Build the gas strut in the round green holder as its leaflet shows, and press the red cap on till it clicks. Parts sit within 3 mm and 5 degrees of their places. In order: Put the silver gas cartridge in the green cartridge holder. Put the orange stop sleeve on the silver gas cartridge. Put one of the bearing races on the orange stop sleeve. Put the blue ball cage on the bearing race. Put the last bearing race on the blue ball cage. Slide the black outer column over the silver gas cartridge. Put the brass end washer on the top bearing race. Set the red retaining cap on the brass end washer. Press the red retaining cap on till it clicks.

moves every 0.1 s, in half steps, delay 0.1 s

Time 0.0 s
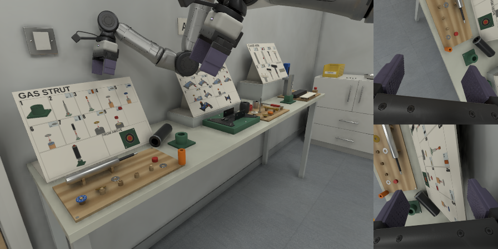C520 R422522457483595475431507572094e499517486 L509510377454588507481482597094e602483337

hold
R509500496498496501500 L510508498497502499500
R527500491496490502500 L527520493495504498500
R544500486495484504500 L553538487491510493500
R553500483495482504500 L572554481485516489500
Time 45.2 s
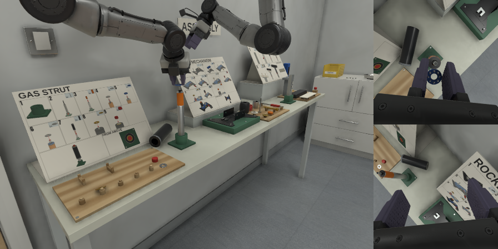C520 R504501508444582489480500598094e579496457 L494530454509584553599500483025e428470380

L506500530
L504502520499502503500
L504504509
L500508504
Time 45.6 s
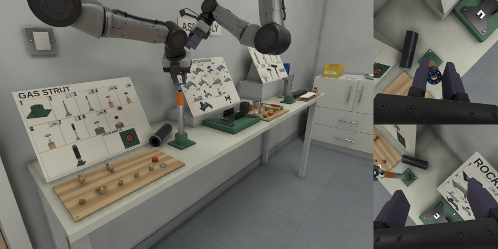C520 R504500508444582489480500598094e579496457 L495531458508585552598502482025e429472385

L498516501
L499520498
L502518499
L500512500
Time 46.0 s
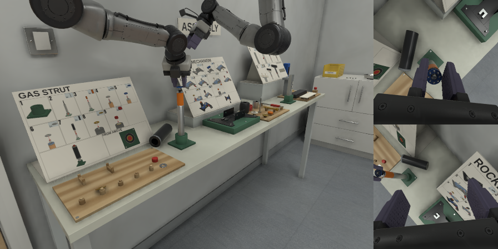C520 R504500508444582489480500598094e579496457 L495535458508585552598502482025e429472385

L500506500
hold
hold
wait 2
L500504500
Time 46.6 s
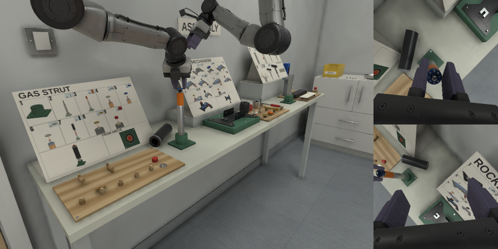C520 R504500508444582489480500598094e579496457 L495535458508585552598502482025e430473385

L500508500
L500512500
L500512500
L500510500
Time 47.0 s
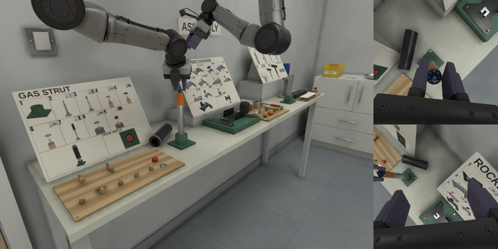C520 R504500508444582489480500598094e579496457 L495537458508585552598502482025e430473385

hold
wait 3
L500500500500500500514
hold
hold
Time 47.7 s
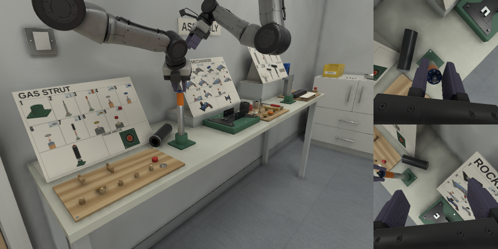C520 R504500508444582489480500598094e579496457 L495537458508585552598501482025e430473385

hold
hold
hold
L496500491498498501500
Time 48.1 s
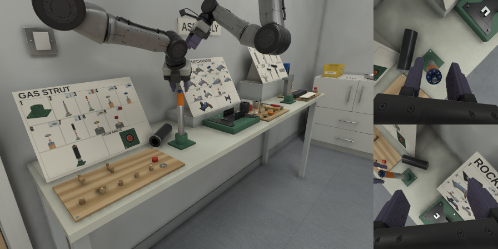C520 R504500508444582489480500598094e579496457 L495537458508585552598501482039e430473385

L491498473498494501500
L484510450497486499495
L476534430497478499500
L472554421497470499500
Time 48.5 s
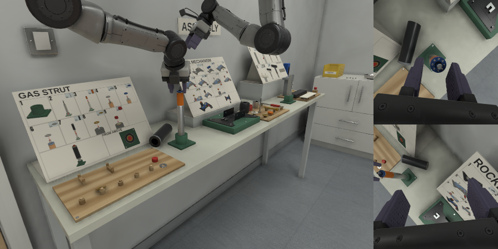C520 R504500508444582489480500598094e579496457 L491542447503586551600501494034e431473375

L472562421497466499500
L472564427497464499500
L473566433497462499500
L474566435497462499500
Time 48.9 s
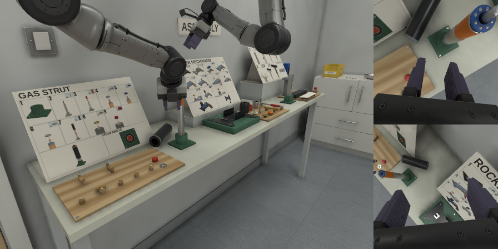C520 R504500508444582489480500598094e579496457 L485555432490587549598500520034e438475361

L476566436496462500500
L474570437496464500500
L474576437496464500500
L474580437497464499500
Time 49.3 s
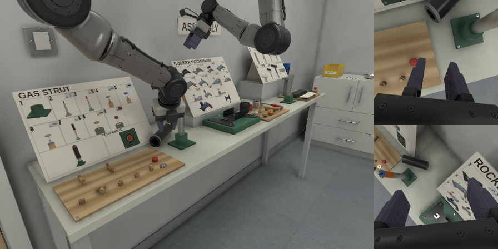C520 R504500508444582489480500598094e579496457 L480570419479588542589500545034e446477353

L478584442497468499500
L484576455497476499500
L491560473497486499500
L495538489
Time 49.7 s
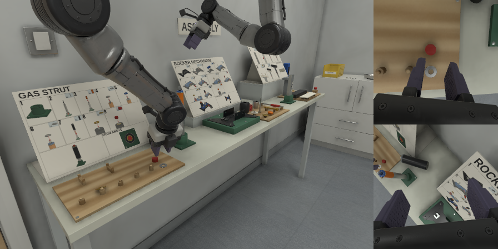C520 R504500508444582489480500598094e579496457 L477584411474589537582500558034e454481352

L499518498
L500504500
hold
hold
hold
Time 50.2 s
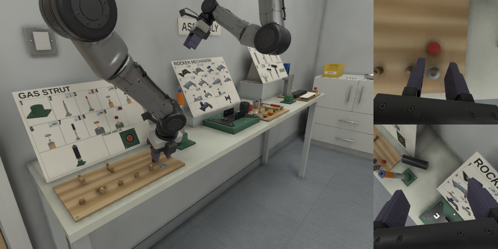C520 R504500508444582489480500598094e579496457 L477586411474589537582500558034e455482353

L500508500
L500518500
L501524502
L503522501
L501516502
